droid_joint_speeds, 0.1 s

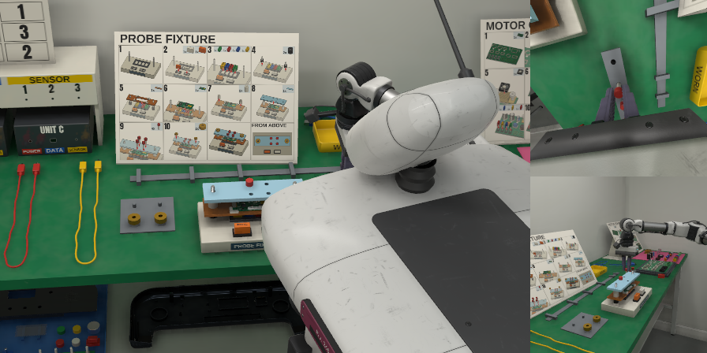R joints 71 101 -84 94 -79 95 -52, 729 -211 72, 0 0 -100, 97 -26 0, 15. Torso joints 505. Camera -642 568 1205, 74 -32 -60, -37 -93 3

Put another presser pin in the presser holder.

[-0.03, -0.03, -0.03, -0.03, -0.03, -0.02, -0.01, 0.90, 0.000]
